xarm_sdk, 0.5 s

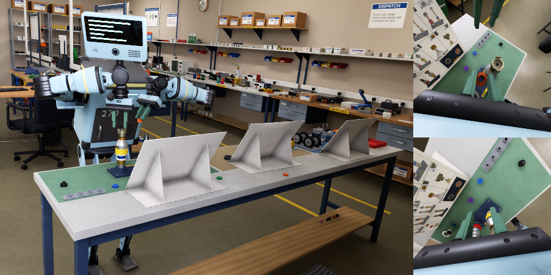R 502 -157 1090, 1 0 -100, -59 -80 -1, 36. L 410 -17 1097, 30 -60 -74, -90 -44 0, 23. Base. Camera 1871 -722 1438, -77 59 -25, 59 81 9
right.set_servo_cartesian([502.3, -157.4, 1089.7, -179.6, -0.1, -36.5])
right.set_gripper_position(281)
left.set_servo_cartesian([410.1, -17.0, 1097.2, 180.0, -42.3, -63.7])
left.set_gripper_position(177)
base.move(0.0, 0.0, 0.0)

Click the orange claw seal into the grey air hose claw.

right.set_servo_cartesian([502.3, -157.4, 1089.9, -179.6, -0.1, -36.5])
right.set_gripper_position(279)
left.set_servo_cartesian([381.9, -63.1, 1079.0, 180.1, -42.4, -73.9])
left.set_gripper_position(0)
base.move(-0.1, -0.1, 0.0)
